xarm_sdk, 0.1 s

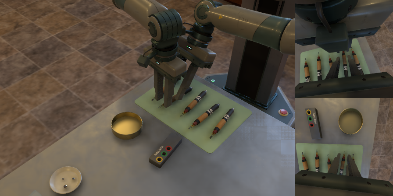R 644 -22 35, -1 0 -100, -21 -98 0, 28. L 599 -12 36, 46 -10 -88, -21 -98 0, 32. Camera 1252 402 745, -57 -45 -69, -62 79 -1
right.set_servo_cartesian([643.6, -22.3, 35.0, -180.0, 0.5, -12.1])
right.set_gripper_position(189)
left.set_servo_cartesian([599.1, -12.4, 36.1, -179.9, -28.0, -12.3])
left.set_gripper_position(210)

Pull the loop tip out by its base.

right.set_servo_cartesian([643.2, -22.3, 21.9, -179.9, 0.5, -12.0])
left.set_servo_cartesian([598.7, -12.5, 24.1, -180.0, -28.0, -12.3])
